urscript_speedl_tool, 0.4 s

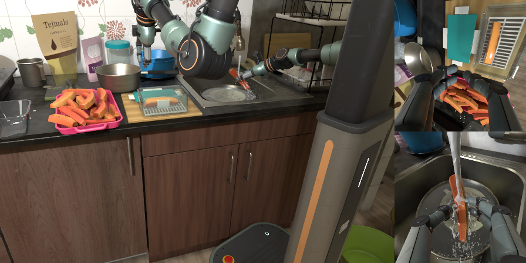R 217 388 1318, -68 53 50, 60 0 80, 17, tips 0 -16 145, 12 17 146, -12 20 147. L -174 240 985, -15 91 39, 33 42 -84, 9, tips 0 13 145, 12 -13 147, -12 -13 147. Base. Camera 1238, 1 46 89, 100 -3 0

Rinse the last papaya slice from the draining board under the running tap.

speedl(in_tool([-0.002, 0.002, -0.009, 0.00, 0.02, -0.01]), a=5) # right
rq_move(250) # right
set_thumb([0.000, 0.000, 0.000]) # right
set_index([0.000, 0.000, 0.000]) # right
set_middle([0.000, 0.000, 0.000]) # right
speedl(in_tool([0.000, 0.000, 0.000, 0.00, 0.00, 0.00]), a=5) # left
rq_move(237) # left
set_thumb([0.000, 0.000, 0.000]) # left
set_index([0.000, 0.000, 0.000]) # left
set_middle([0.000, 0.000, 0.000]) # left
set_base([0.000, 0.000, 0.000])
